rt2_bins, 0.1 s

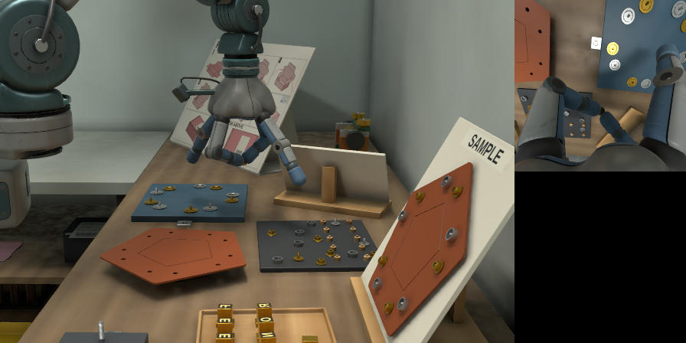R 507 -44 87, 1 0 -100, 91 42 1, 6, tips 0 -12 127, 115 0 145, 0 13 128, -115 0 145. Base. Camera 81 -976 358, 42 87 -26, 90 -44 0

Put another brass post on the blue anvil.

0 127 146 126 128 128 126 249 128 128 128 128 128 128 128 128 128 128 128 128 128 128 128
